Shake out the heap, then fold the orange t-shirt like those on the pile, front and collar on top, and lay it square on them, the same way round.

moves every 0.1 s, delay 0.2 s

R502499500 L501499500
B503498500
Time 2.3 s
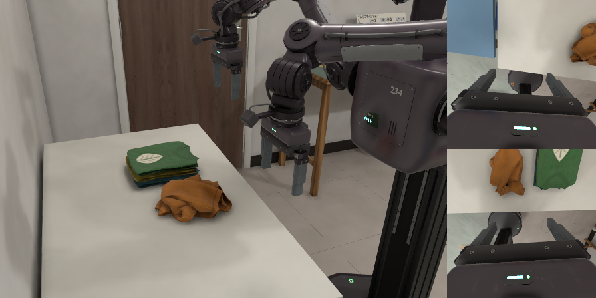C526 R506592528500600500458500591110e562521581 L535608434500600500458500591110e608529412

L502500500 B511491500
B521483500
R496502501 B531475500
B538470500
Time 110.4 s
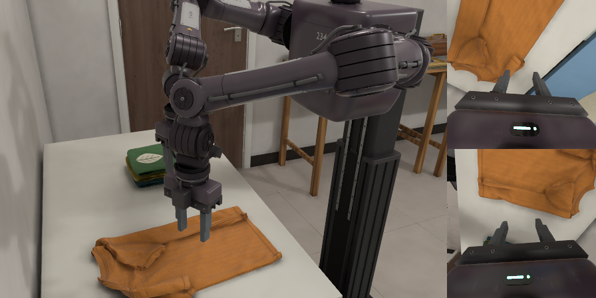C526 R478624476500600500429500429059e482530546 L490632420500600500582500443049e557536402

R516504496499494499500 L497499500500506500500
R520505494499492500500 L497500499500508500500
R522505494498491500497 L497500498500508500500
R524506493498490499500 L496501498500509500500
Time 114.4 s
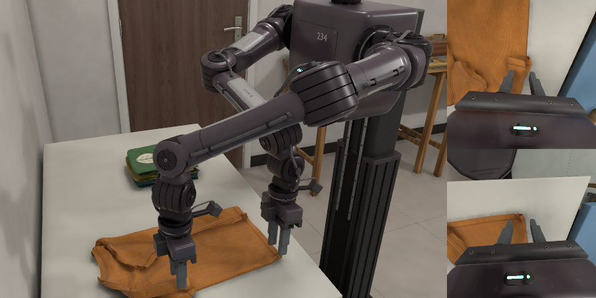C526 R538662444497599487541490410036e502571512 L481659415500600500539500408033e546551409

hold
hold
R500500501
hold
L500498502
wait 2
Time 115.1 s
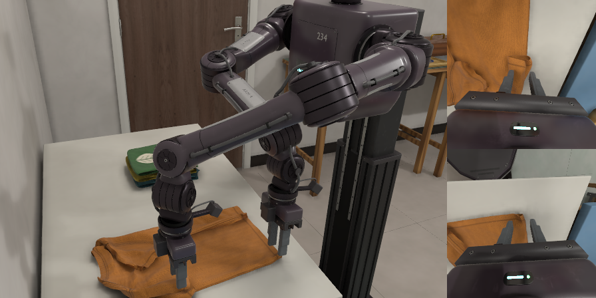C526 R538662444497599487541489409036e502571512 L481659415500600500539500408033e546551409

R501500501 L501501501
R501503501 L502503501
R501505501 L502504501
R501505501 L501505501
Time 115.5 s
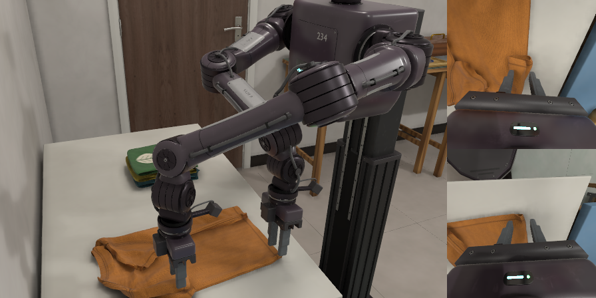C526 R538663444497599487541489409036e503571512 L481660416500600500539500408033e546552410

R500504501 L501505502
R500504501 L502504502
R501505501 L502504501
R501505500 L502505501
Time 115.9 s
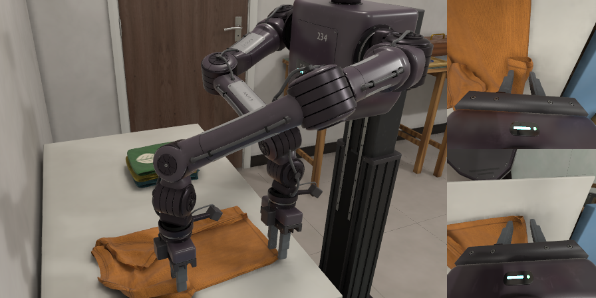C526 R538665444497599487541489409036e503573512 L481662416500600500539500408033e545553410

R501505500 L501505502
R501504501 L501504502
hold
R500500501
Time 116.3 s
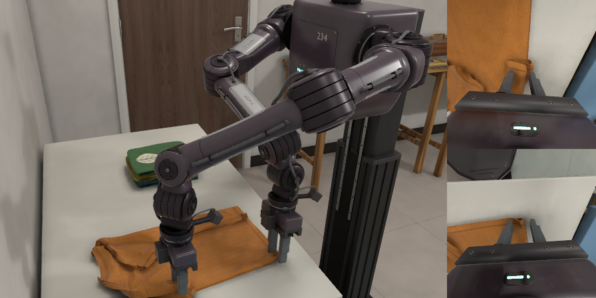C526 R538667443497599487541489409036e504574511 L482665416500600500539500408033e545555410

R500500501500499500493 L501499501500500500493
hold
R501499502500500500500
hold
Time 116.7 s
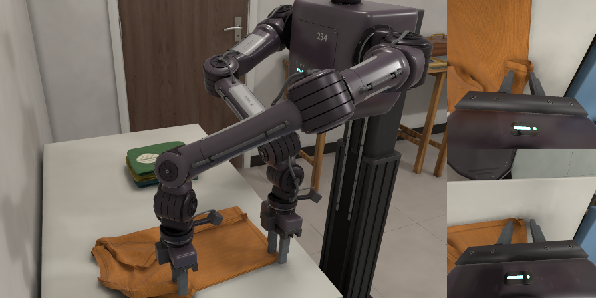C526 R538668443497599487542490410031e504574511 L482665416500600501539500408033e545555410

R500499501
R500499501500500500492 L501499501499500500493
hold
L501498502500500500500
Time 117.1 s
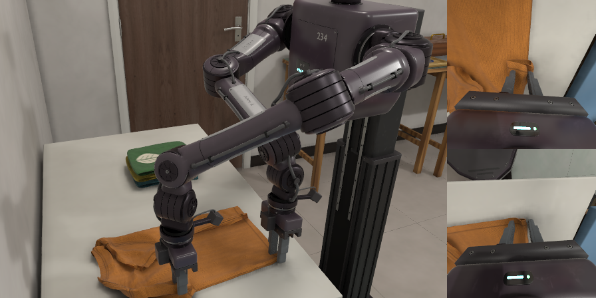C526 R538668443497599487542490410021e504574511 L482665416500600500539500408019e545555410

hold
L500499501
R501499501500500500492 L500499501500500500493
L501499501
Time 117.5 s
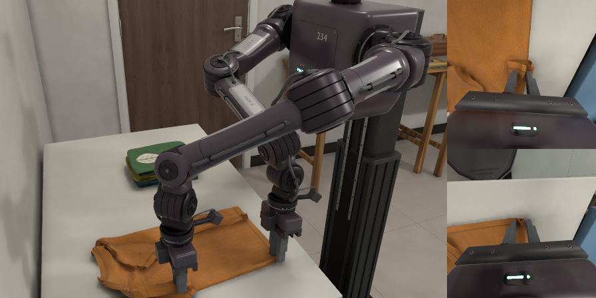C526 R538668443497599487542490410021e504574511 L482665416500600500539500408019e545555411

hold
L501499501
R500500501500500500495 L501499501500500500496
hold
hold
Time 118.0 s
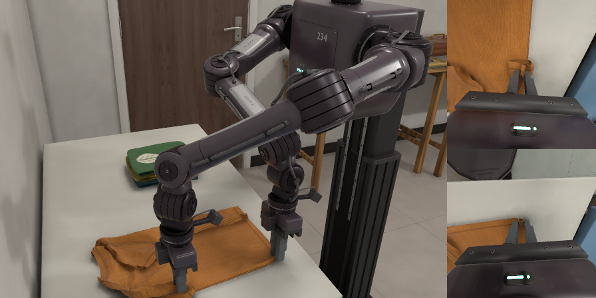C526 R538668443497599487542490410006e504574511 L482665416500600500539500408006e545555411

hold
R500499502500500500495 L501499501500500500495
hold
hold
R501499501
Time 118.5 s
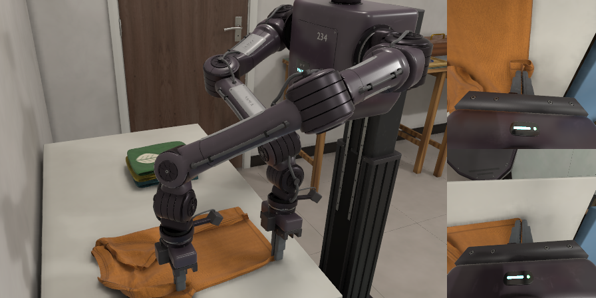C526 R538668443497599488542490410002e504574511 L482665416500600501539500408003e545555411

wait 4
R500497502 L498493503500497502500
R500494503499500500500 L495486505500493503500
R500491503 L493481506501491503500
R500490503 L491478507501489504500
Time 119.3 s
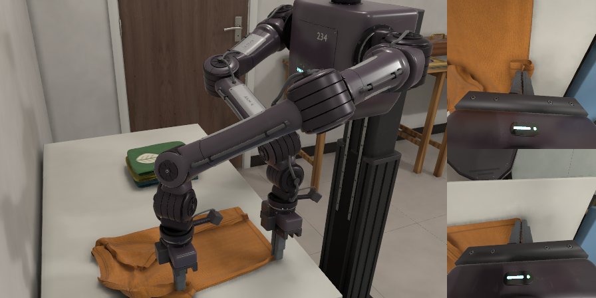C526 R538667443497599488542490410002e503573512 L481663416498600501542501409003e546554409

R500490504500501501500 L492478507501489504500
R500491504 L492479506502489504500
R500492503499500500500 L492481505502490503500
R500493503 L494484505501492503500
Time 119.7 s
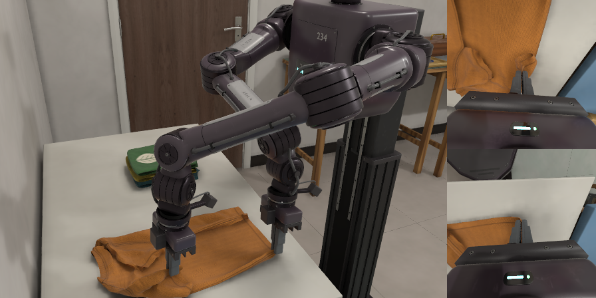C526 R538663445496599487541490409002e502572512 L477654419493600502556506417003e549550407

R500495502 L497491504
L500496502
hold
L501499501500499500500
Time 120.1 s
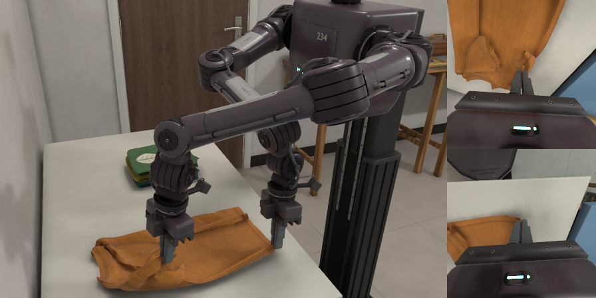C526 R538661445497599486541489410002e501571513 L475649420489599502563509423003e550549406

hold
hold
hold
hold
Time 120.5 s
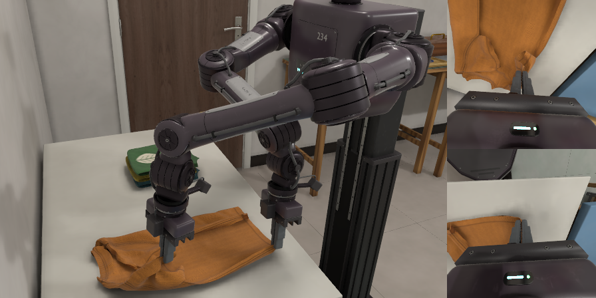C526 R538661445497599486541489410002e501571513 L475649420489599502564509423003e550549406

hold
R500499502 L500499502
R500497504 L496497504501497501500
R499495506 L492494508501493502500
R498494508 L489494510501491502500
R497494509 L488494511502490502500
R497494509 L487495511503489503500
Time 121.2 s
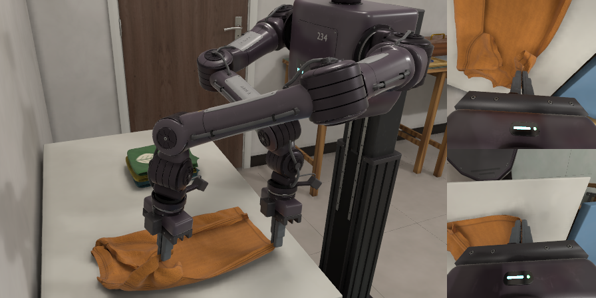C526 R537659447497599486541489410002e499570515 L472648422487599503569511428003e548549407

R498494509 L487496512503489503500
R498495509501500500500 L487496513503489503500
R497496510 L487497513503488503500
R497497511 L487498514503487503500
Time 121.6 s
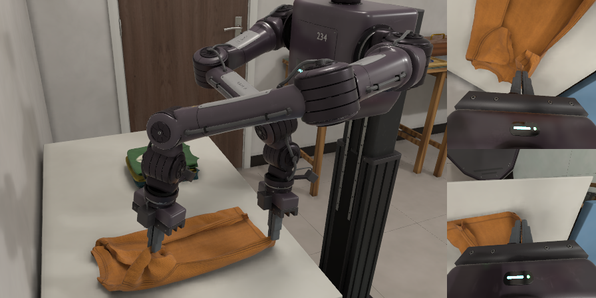C526 R536657450497599486541489410002e497569517 L466646426483598504579516441003e546551409

R496499511 L488500515504487503500
R496500511502500500500e495494504 L489502515505485504500
R496501512504501500500e497492501 L489505516505484505500
R497502511504501500500e498493500 L490508515505485504500
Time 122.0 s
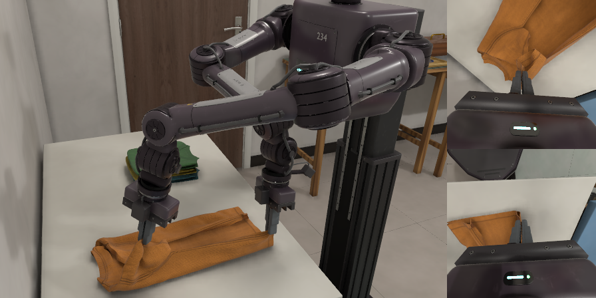C526 R534657455497599487541490409002e494568520 L460646432477597506588523459003e544555411

R497504512504500500500e498493500 L490510515505487504500
R497504511503500500500 L491511514504490503500
R497504510502500500500 L492511513503493502500
R497505510 L494511512
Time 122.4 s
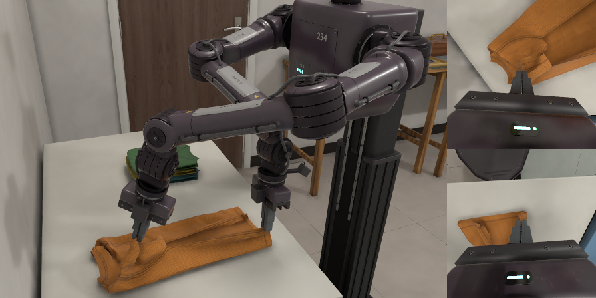C526 R532658459496600493541495409002e494565520 L455650439470595508593531481003e543560413

R497505509 L495510510500499501500
R498506507 L496510508
R499507506 L496511508
R498508505 L497510507
